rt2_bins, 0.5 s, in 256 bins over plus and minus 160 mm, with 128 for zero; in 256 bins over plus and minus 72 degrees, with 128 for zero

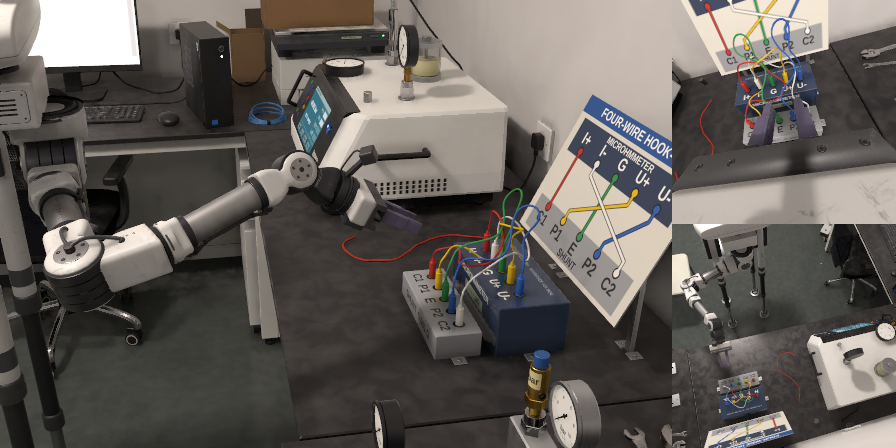R 832 -282 237, 88 -7 -47, -8 -100 0, 27. Camera 418 -1430 804, 22 88 -42, 97 -24 -1

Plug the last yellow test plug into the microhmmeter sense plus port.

1 128 128 128 128 128 128 192
